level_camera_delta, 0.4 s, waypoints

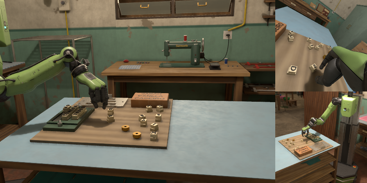R -157 331 980, 9 100 -1, 83 -8 -55, 12, tips 15 27 124, 15 66 125, 6 44 74, -10 40 66. Base. Camera 407, -1 27 96, 100 3 0

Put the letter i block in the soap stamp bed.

R632500433504511489501t499500500i500500500m500500499r500500500 B500500500
